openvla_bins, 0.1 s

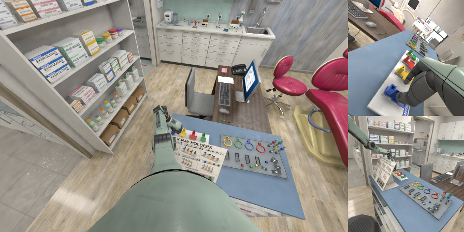R 18 122 1045, 0 64 77, 96 21 -17, 19, tips 25 28 150, 20 79 150, 8 53 90, -13 48 79. Base. Camera 943, 0 -64 -77

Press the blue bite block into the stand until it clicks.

128 128 128 128 128 128 32 128 128 128 128 128 128 128 128 128 128 128 128 128 128 128
